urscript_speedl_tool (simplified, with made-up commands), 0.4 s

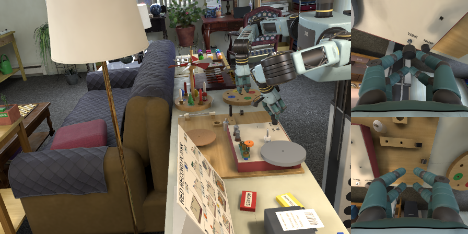R 282 591 1549, 2 100 1, -7 -1 100, 14, tips 19 -15 131, 19 15 131, -19 15 131, -19 -15 131. L 387 625 1314, 38 91 16, -38 0 93, 22, tips 18 18 130, 19 -20 131, -19 -7 127, -19 6 127. Base. Camera 772, -4 42 91, 100 10 0

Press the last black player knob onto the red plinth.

right: speedl(in_tool([0.000, 0.001, 0.000, 0.00, 0.00, 0.00]), a=5)
right: rq_move(223)
right: set_thumb([0.000, 0.000, 0.000])
right: set_index([0.000, 0.000, 0.000])
right: set_middle([0.000, 0.000, 0.000])
right: set_ring([0.000, 0.000, 0.000])
left: speedl(in_tool([-0.001, 0.000, 0.069, 0.07, 0.00, 0.13]), a=5)
left: rq_move(240)
left: set_thumb([0.000, 0.000, 0.000])
left: set_index([0.000, 0.000, 0.000])
left: set_middle([0.000, 0.000, 0.000])
left: set_ring([0.000, 0.000, 0.000])
set_base([0.000, 0.000, 0.000])
